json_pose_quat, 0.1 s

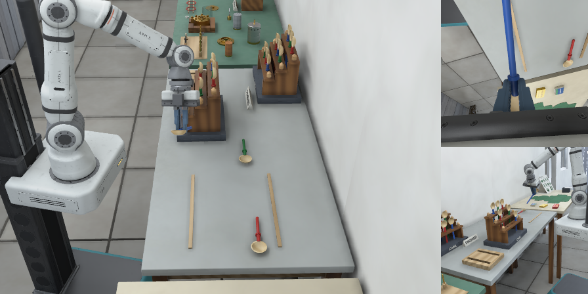R 428 57 1103, 11 -45 -88, 99 7 8, 11. Base. Camera 812 -1125 1969, -17 78 -60, 98 22 0
{"arm": {"position": [0.428, 0.057, 1.103], "rotation": [0.201, 0.667, 0.705, -0.132], "gripper": 0.011}, "base": [0.000, 0.000, 0.000]}

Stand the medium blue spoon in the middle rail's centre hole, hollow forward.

{"arm": {"position": [0.424, 0.090, 1.123], "rotation": [0.238, 0.607, 0.746, -0.135], "gripper": 0.000}, "base": [0.000, 0.000, -0.001]}
